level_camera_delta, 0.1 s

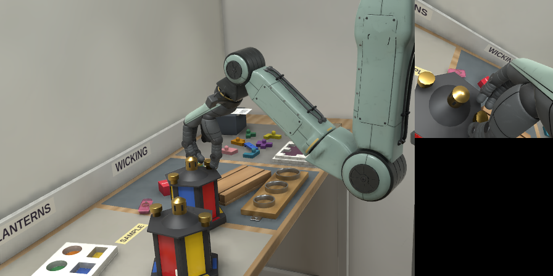R -37 421 1194, 0 100 0, -72 0 69, 37, tips 22 27 149, 30 83 150, 8 83 150, -13 49 79. Base. Camera 562, -2 29 96, 100 8 0

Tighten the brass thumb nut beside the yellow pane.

R512500508500500500495t502504499i500499500r500499499
